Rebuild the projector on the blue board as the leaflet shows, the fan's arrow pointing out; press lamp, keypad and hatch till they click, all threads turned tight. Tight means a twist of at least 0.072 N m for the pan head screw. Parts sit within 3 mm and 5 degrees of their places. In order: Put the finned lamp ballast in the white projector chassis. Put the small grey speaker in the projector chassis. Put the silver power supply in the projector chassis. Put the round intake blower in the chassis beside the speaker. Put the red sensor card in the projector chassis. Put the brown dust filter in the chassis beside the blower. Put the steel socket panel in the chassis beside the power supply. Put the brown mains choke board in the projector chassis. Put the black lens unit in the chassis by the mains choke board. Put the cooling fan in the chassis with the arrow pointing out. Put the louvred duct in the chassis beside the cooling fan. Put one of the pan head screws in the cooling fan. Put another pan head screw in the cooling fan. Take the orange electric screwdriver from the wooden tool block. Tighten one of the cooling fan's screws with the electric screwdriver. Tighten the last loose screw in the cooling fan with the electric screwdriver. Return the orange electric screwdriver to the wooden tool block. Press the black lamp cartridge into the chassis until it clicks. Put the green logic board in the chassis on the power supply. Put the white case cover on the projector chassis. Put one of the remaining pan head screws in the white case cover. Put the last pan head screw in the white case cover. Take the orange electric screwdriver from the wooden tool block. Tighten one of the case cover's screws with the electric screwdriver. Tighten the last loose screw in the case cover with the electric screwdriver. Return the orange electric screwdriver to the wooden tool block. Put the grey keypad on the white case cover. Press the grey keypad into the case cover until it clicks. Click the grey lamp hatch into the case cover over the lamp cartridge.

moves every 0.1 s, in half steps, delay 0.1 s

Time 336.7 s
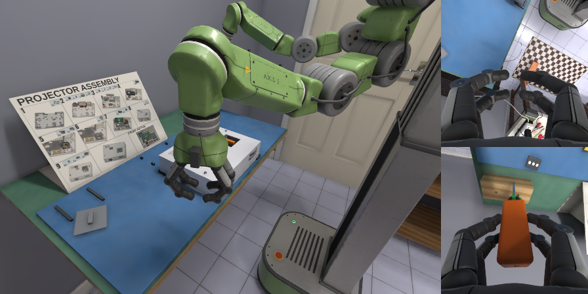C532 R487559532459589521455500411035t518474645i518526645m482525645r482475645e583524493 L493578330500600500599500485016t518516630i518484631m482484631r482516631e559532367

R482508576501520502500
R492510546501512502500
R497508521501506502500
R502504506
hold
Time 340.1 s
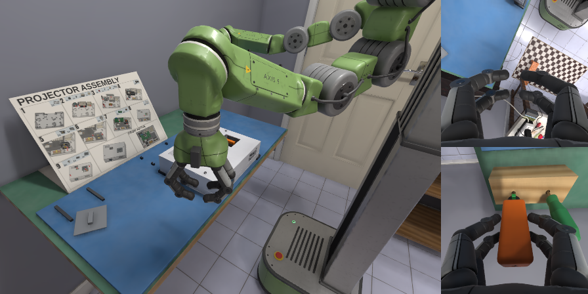C532 R484581544461589526445500417055t518464646i518535646m482535646r482465646e579521497 L493578330500600500599500485016t518516630i518484631m482484631r482516631e559532367

hold
hold
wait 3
R504494500
R509490499
R512482497
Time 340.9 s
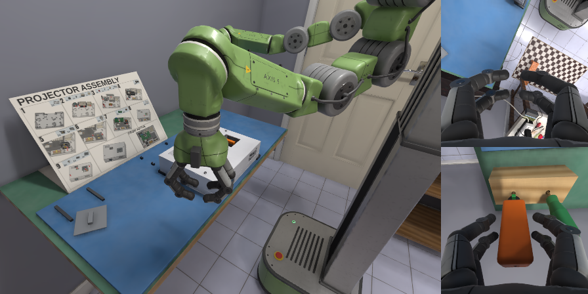C532 R484581544461589526445500417061t518461647i518539647m482539647r482462647e580522497 L493578330500600500599500485016t518516630i518484631m482484631r482516631e559532367

R518470491
R522454486
R526446485
R525450486
R520464490499500498500
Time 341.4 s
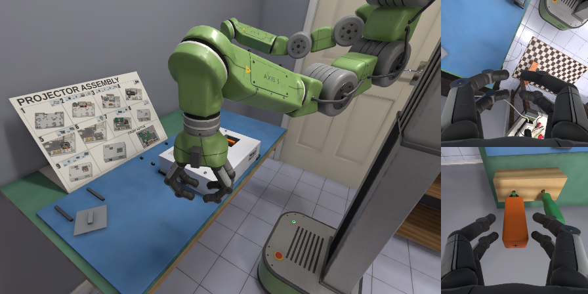C532 R489569540461588526445500417061t518461647i518539647m482539647r482462647e584526495 L493578330500600501599500485016t518516630i518484631m482484631r482516631e559532367

R511480495
hold
hold
R504498500
hold
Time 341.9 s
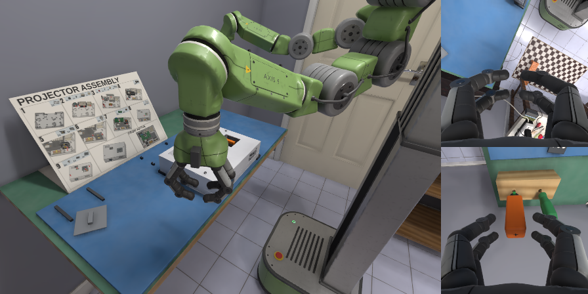C532 R490567540462589525445500417061t518461647i518539647m482539647r482462647e584526495 L493578330500600500599500485016t518516630i518484631m482484631r482516631e559532367

R504498500
R503494501
R503484501
R503468501
R503454501
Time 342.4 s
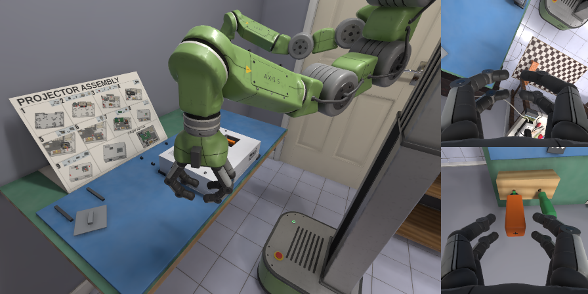C532 R490565540462589525445500417061t518461647i518539647m482539647r482462647e584525495 L493578330500600501599500485016t518516630i518484631m482484631r482516631e559532367

R503450501
R503462501
R503476501
hold
hold
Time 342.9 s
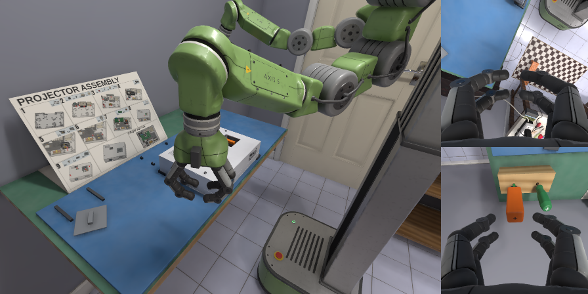C532 R490555540462589525445500417061t518461647i518539647m482539647r482462647e583522495 L493578330500600501599500485016t518516630i518484631m482484631r482516631e559532367

hold
B501503500
B505511500
B510522500
B514533499
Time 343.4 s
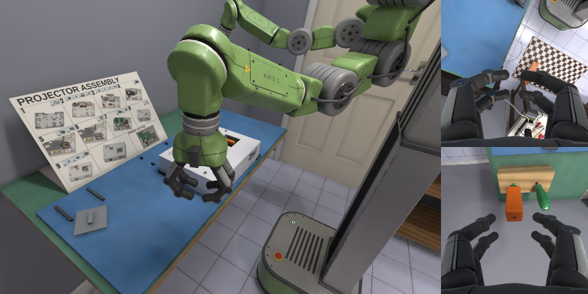C532 R487555538461589525445499417061t518461647i518539647m482539647r482462647e578522493 L490576328500600500599500485016t518516630i518484631m482484631r482516631e554532365

B518543499
B521549500
B522552500
B522551500
B520547499
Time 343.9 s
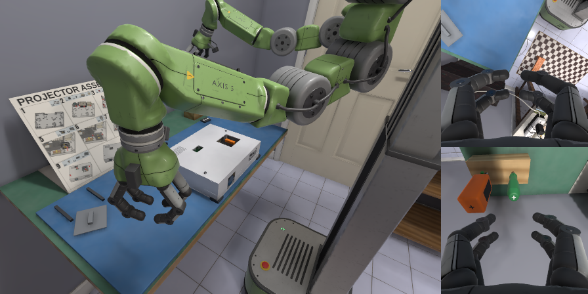C532 R462556521462589526445500417061t518461647i518539647m482539647r482462647e556522477 L465578312501600501599499485016t518516630i518484631m482484631r482516631e531532349

B517540499
L508492505498500501500 B513532500
B509521500
B504509500
hold
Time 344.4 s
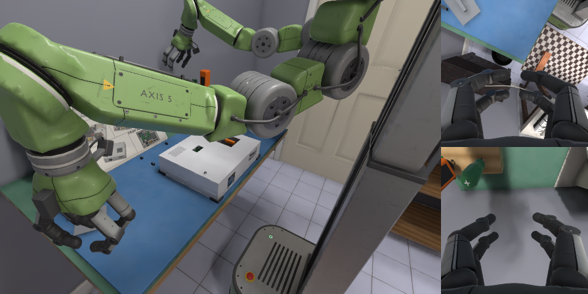C532 R449556513462589526444500417061t518461647i518539647m482539647r482462647e543522469 L452578303501600500599499485016t518516630i518484631m482484631r482516631e518532341

hold
hold
hold
hold
hold
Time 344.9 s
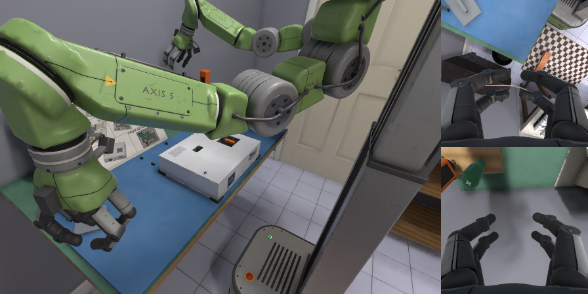C532 R451555513462589525444500417061t518461647i518539647m482539647r482462647e543522469 L453577304500600500599500485016t518516630i518484631m482484631r482516631e518532340

hold
hold
hold
R510512501499500498500t500499500i500501500m500501500r500498500
R513528498498500497500
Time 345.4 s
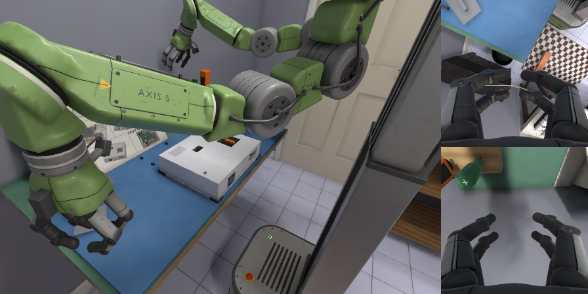C532 R450556513462589526444500417061t518461647i518539647m482539647r482461647e543522468 L453578303500600500599500485016t518516630i518484631m482484631r482516631e518532340

R523550495495502492500t500499500r500499500
R534562494492504488500i500501500
R553552494487504484500
R568532494484506479500
R576516491483506478500
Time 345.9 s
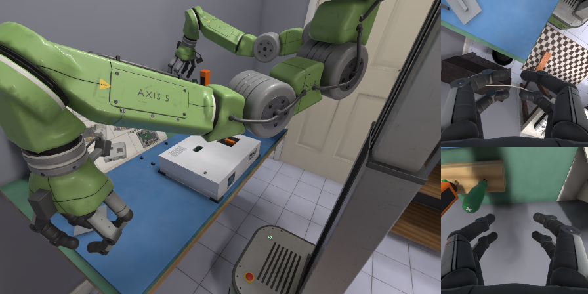C532 R459569511472594519442500418063t518460647i518540647m482540647r482460647e547527469 L453578303500600500599500485016t518516630i518484631m482484631r482516631e518532340

R576518489482506476500
R568540491483506478500
R558568493484506479500
R546590494489504483500
R538602497491504487500
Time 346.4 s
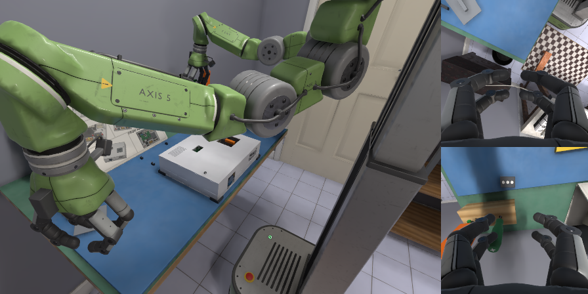C532 R477581509492599506438500422063t518460647i518540647m482540647r482460647e551530470 L453578303500600500599500485016t518516630i518484631m482484631r482516631e518532340

R532602498492502491500
R527592497493502493500
R519566497495502496500
R513542498
R507518500500500500500
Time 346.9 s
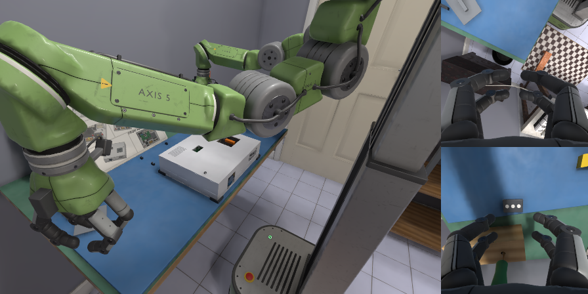C532 R484605508500600500436500423063t518460647i518540647m482540647r482460647e552534471 L453578303500600500599500485016t518516630i518484631m482484631r482516631e518532340

hold
hold
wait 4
R502498499
hold
hold
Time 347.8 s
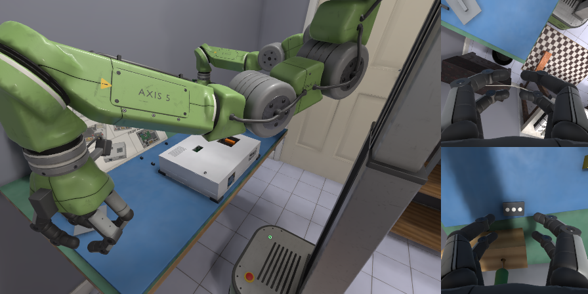C532 R484606508500600500436500423063t518460647i518540647m482540647r482460647e552534471 L453578303500600500599500485016t518516630i518484631m482484631r482516631e518532340

hold
R503508501
R502518503
R502530503
R504540502
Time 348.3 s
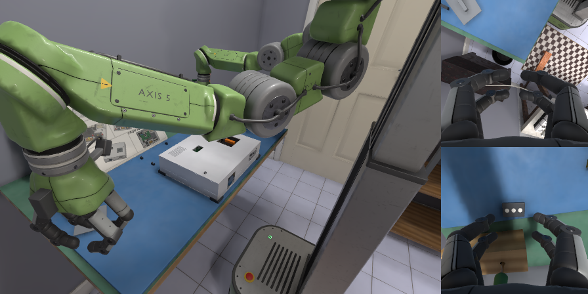C532 R484611508500600500437500423063t518460647i518540647m482540647r482460647e551534472 L453578303500600500599500485016t518516630i518484631m482484631r482516631e518532340

R506544501
R503536501
R503524501
R503512501
R503504501
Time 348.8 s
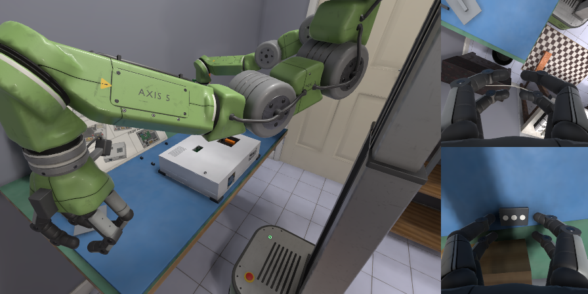C532 R484618508500600500437500423063t518460647i518539647m482540647r482460647e549532473 L453578303500600500599500485016t518516630i518484631m482484631r482516631e518532340

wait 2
Ri500501500
Rt500503500i500497500m500497500r500503500
Rt500508500i500492500m500492500r500508500
Rt500506500i500496500m500496500r500504500
Rt500506499i500491499m500493499r500507499
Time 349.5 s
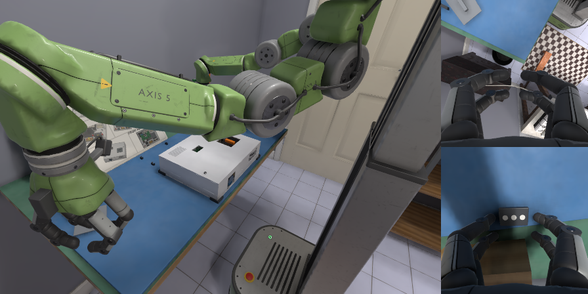C532 R484618508500600500436500423057t518464647i518538646m482535647r482465647e549532473 L453578303500600500599500485016t518516630i518484631m482484631r482516631e518532340

Rt500510498i500483497m500486497r500514497
Rt500513497i500479496m500482496r500518496
Rt500512498i500483497m500485497r500515497
Rt500513498i500484497m500490498r500510498
R503498498t500514497i500483497m500494499r500506499
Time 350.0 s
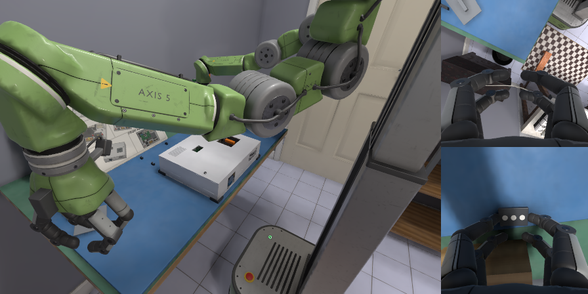C532 R484618508500600500436500423043t518470646i518529646m482516643r482484643e549532473 L453578303500600500599500485016t518516630i518484631m482484631r482516631e518532340

R504488495
R502474489t500511498i500486497m500502501r500498501
R500458464t500508499i500489498m500506502r500494502
R501446432500498500500t500506499i500492498m500508502r500492502
R502444403500496500500t500505499i500494499m500508502r500492502
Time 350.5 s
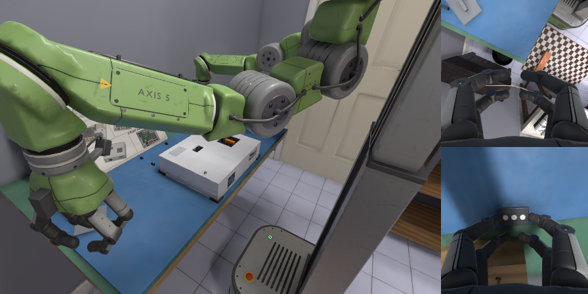C532 R484612503500600500437500423043t518470647i518529646m482517644r482483644e554538467 L453578303500600500599500485016t518516630i518484631m482484631r482516631e518532340

R498448387499496498500t500504499i500495499m500507502r500493502
R498454380499496498500
R497456378499494498500t500506499i500492499m500499500r500501500
R499464377t500508498i500488497m500495498r500505498
R498472375497496499500t500509498i500487497m500493498r500507498
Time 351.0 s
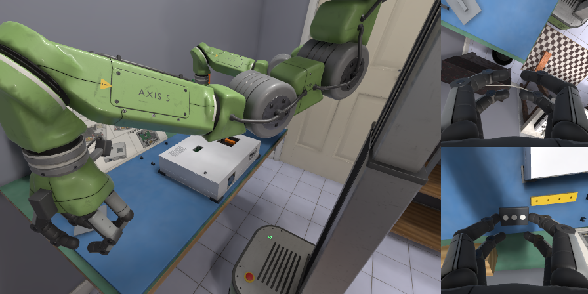C532 R483598469499600501440500420044t518470647i518530647m482522645r482478645e559542452 L453578303500600500599500485016t518516630i518484631m482484631r482516631e518532340

R498486372497494499500m500496499r500504499 L503498501
R497494371t500507498i500489498m500499500r500501500
R498500372499496498500t500506499i500491499m500503501r500497501
R498500372498494501500t500505499i500493499m500505501r500495501
R499500377498494501500t500504499i500494499m500505501r500495501
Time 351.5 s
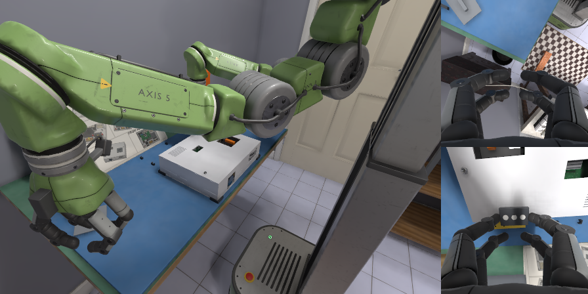C532 R482597435500600501444500417044t518470647i518530647m482521645r482479645e559543439 L453578303500600500599500485016t518516630i518484631m482484631r482516631e518532340

R498498384498496501500m500504501r500496501
R500498412t500505499i500492498m500501500r500499500
R502498444497498499500t500509498i500488497m500495499r500505499
R501498476t500510498i500486497m500493498r500507498
R501498494
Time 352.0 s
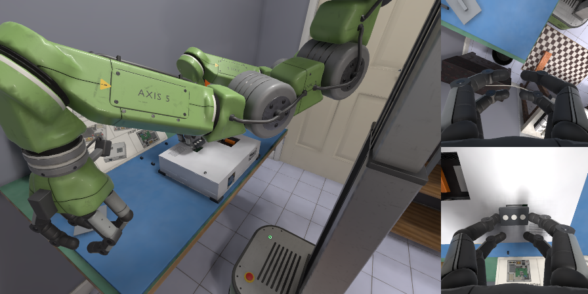C532 R481597414500600500446500416043t518470647i518530647m482520645r482480645e556541431 L453578303500600500599500485016t518516630i518484631m482484631r482516631e518532341

Rt500509498i500487497m500498499r500502499
Rt500506499i500490498m500503501r500497501
Rt500504499i500493499m500506502r500494502
R503500501t500503499i500495499m500507502r500493502
R503504501501500502500
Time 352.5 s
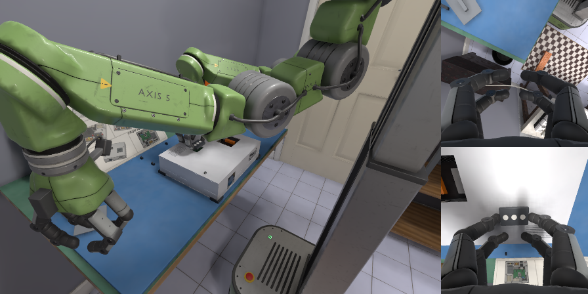C532 R481597414500600500446500416044t518470647i518530647m482522645r482477645e556541431 L453578303500600500599500485016t518516630i518484631m482484631r482516631e518532341

R506508501t500505499i500493498m500501500r500499500
R506510501501500502500t500509498i500488497m500495498r500505498
R503508501t500512497i500483496m500489497r500511497
R503506501t500513497i500483496
Rt500511497i500484496m500495499r500505499
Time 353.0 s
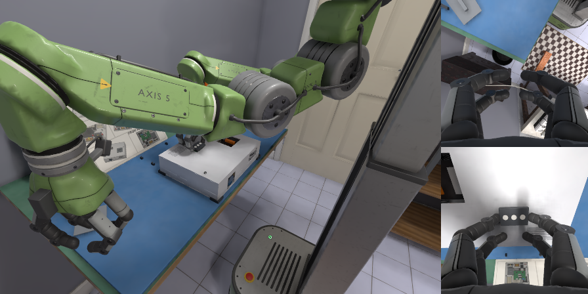C532 R481599414499600501446500416043t518470646i518529646m482517644r482483644e557542431 L453578303500600500599500485016t518516630i518484631m482484631r482516631e518532341

Rt500509498i500488497m500502501r500498501
Rt500507499i500491498m500506502r500494502
Rt500505499i500493499m500508502r500492502
Rt500504499i500495499m500504501r500496501
Rt500502500i500498500m500498500r500502500
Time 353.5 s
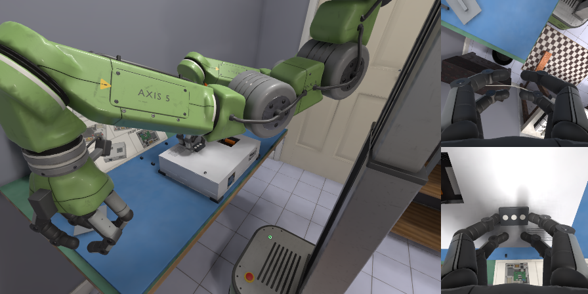C532 R481600414499600501446500416044t518470647i518530647m482521645r482479645e557542431 L453578303500600500599500485016t518516630i518484631m482484631r482516631e518532341

Rt500500499i500500499m500496499r500504499
Rt500499500i500501500m500497499r500503499
Rt500498500i500501500m500500499r500500499
Rt500498500i500502500m500502500r500498500
Rt500495500i500505500m500508501r500492501
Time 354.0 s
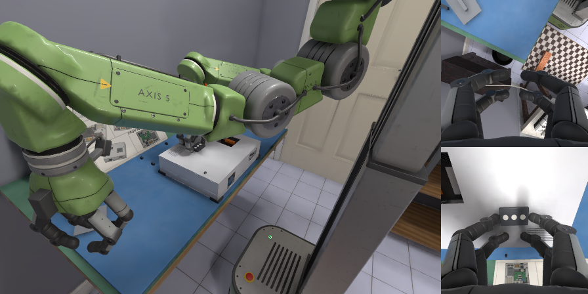C532 R481600414499600501446500416048t518468647i518532647m482518644r482482644e557542431 L453578303500600500599500485016t518516630i518484631m482484631r482516631e518532341

Rt500493500i500507500m500516502r500484502
Rt500496500i500504500m500515502r500485502
Rt500499500m500511501r500489501
Rm500506501
Rr500497500
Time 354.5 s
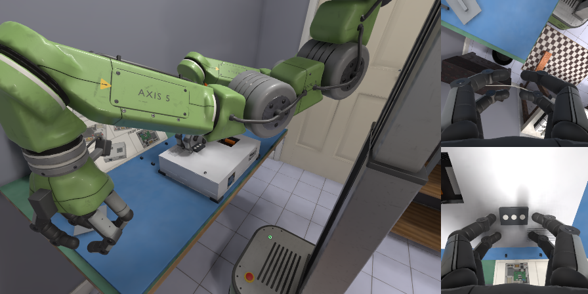C532 R481600414499600501446500416059t518462647i518537647m482535646r482465646e557542431 L453578303500600500599500485016t518516630i518484631m482484631r482516631e518532341

hold
R503494501
R503488501
R503484501
R503486501
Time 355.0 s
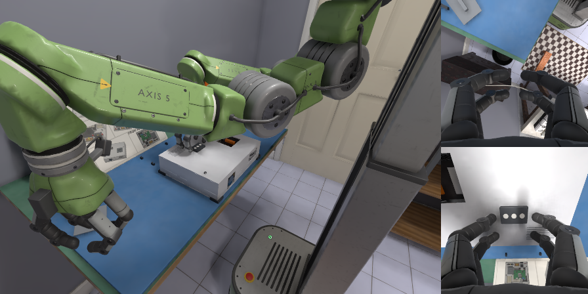C532 R481598414499600500446500416059t518462647i518537647m482537647r482463646e557542431 L453578303500600500599500485016t518516630i518484631m482484631r482516631e518532341

R503490501
hold
hold
hold
R504500499500512500500t500506500i500494500m500494500r500505501
R504500499500526500500t500511500i500489500m500489500r500511501
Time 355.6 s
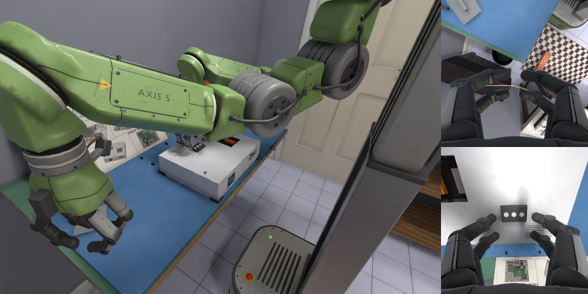C532 R481597414499600501445500417058t518463647i518537647m482537647r482463646e557542431 L453578303500600500599500485016t518516630i518484631m482484631r482516631e518532341

R506498498500546500500t500512500i500488500m500488500r500512500
R509498496498564501500t500512500i500488500m500487500r500512500
R508498495498574501500t500512500i500488500m500487500r500513500
R508500495500578500500t500512500i500488500m500488500r500512500
R508498495500580500500t500505499i500493498m500493498r500507498
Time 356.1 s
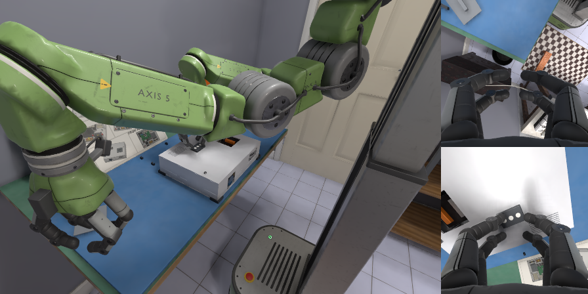C532 R482597413499600500410500456022t518482647i518520647m482518647r482481647e558543431 L453578303500600500599500485016t518516630i518484631m482484631r482516631e518532341

R511498495500582500500t500514494i500479492m500479491r500521491
R509498496501582502500t500502500i500497500m500498500r500502500
R509498496500576500500t500507498i500491497m500491497r500509497
R508500497498558501500t500496502i500506503m500506503r500495503
R506500498498540501500
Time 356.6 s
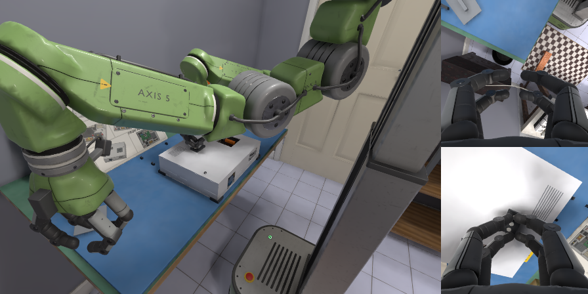C532 R484597412500600501404500526000t518492645i518506644m482506644r482493644e559545430 L453578303500600500599500485016t518516630i518484631m482484631r482516631e518532341

R506502498500530500500t500496502i500506503
R504500499500524500500
R503500501500516500500
R503500501500508500500
Re499514498
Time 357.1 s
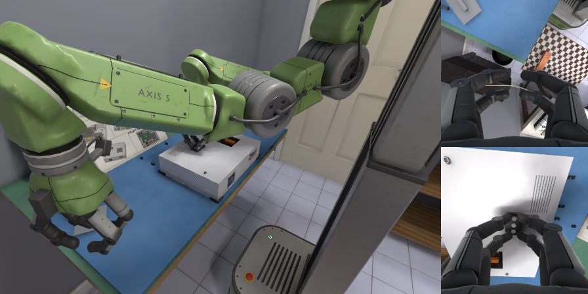C532 R485597412500600501412500548009t518488647i518512647m482512646r482488646e559546430 L453578303500600500599500485016t518516630i518484631m482484631r482516631e518532341

Re500510500
Re500508500
Re500508500
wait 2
R503498501500498500500
R503498501500490500500
R503500501500476500500
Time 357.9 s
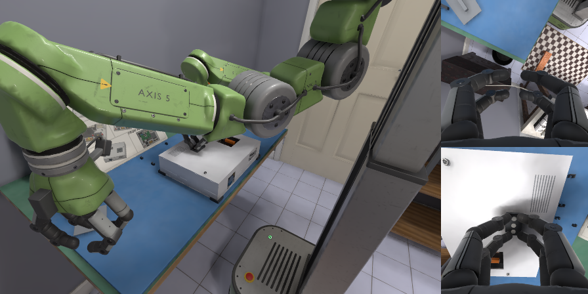C532 R485597412500600501412500547009t518488647i518512647m482512646r482488646e559546430 L453578303500600500599500485016t518516630i518484631m482484631r482516631e518532341

R503500501500456500500
R503498501500438500500
R503498501500428500500
R503498501500422500500
R503498501499422498500
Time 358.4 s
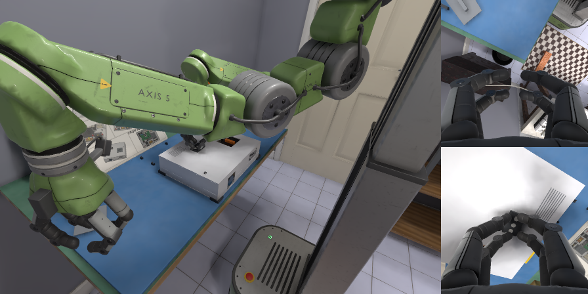C532 R485598412500600501400500498009t518488647i518513647m482512646r482488646e559546430 L453578303500600500599500485016t518516630i518484631m482484631r482516631e518532341

R503498501499422498500
R504498502500422500500
R504496502498420501500
R503496501500420500500
R501498502500422500500
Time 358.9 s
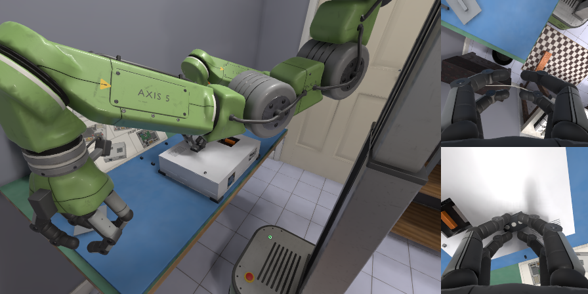C532 R485597412500600500433500426009t518488647i518513647m482512646r482488646e559545431 L453578303500600500599500485016t518516630i518484631m482484631r482516631e518532341

R503500501499422498500
R503498501499422498500
R503496501500422500500
R504498502500422500500
R503498501500420500500
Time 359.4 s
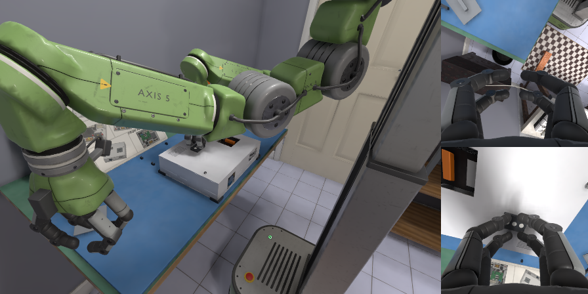C532 R485597412501600500499500400009t518488647i518513647m482512646r482488646e559544431 L453578303500600500599500485016t518516630i518484631m482484631r482516631e518532340

R503498501500420500500
R503498501500422500500
R504498502500422500500
R503498501500424500500
R503498501500430500500
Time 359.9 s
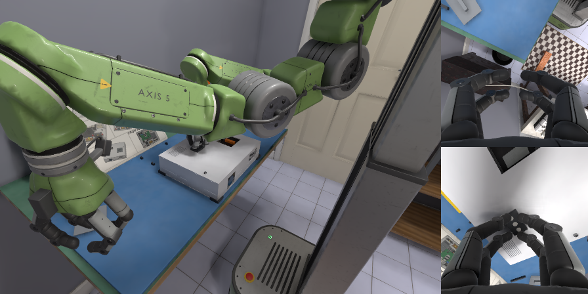C532 R485597412501600500561500420009t518488647i518513647m482512646r482488646e559543431 L453578303500600500599500485016t518516630i518484631m482484631r482516631e518532340

R503498501500448500500
R503498501500466500500
hold
R503498501500496500500
hold
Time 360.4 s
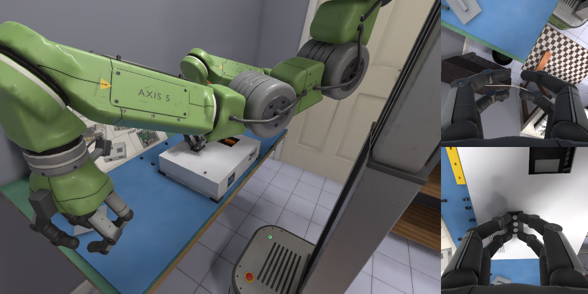C532 R485597412501600501584499446009t518488647i518513647m482512646r482488646e559543430 L453578303500600500599500485016t518516630i518484631m482484631r482516631e518532341

hold
R504500499498500501500
R505504497
R505510497499500503500
R505512497
R503518498498500501500
